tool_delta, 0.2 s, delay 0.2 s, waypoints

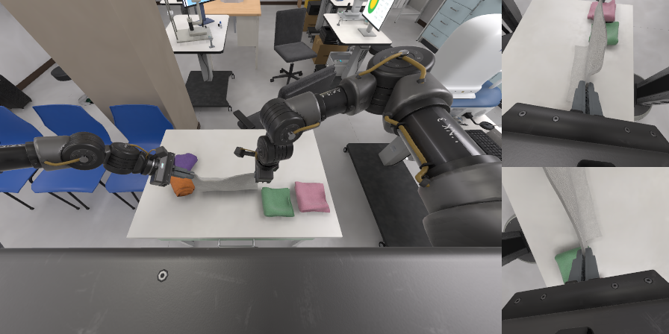R 24 537 307, -18 97 18, -1 -18 98, 3. L -225 541 306, 70 70 13, 1 17 -98, 3. Base. Camera 1542, 0 85 53, 100 0 0

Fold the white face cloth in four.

R498457513501500500497 L490543508499499500498 B500500499
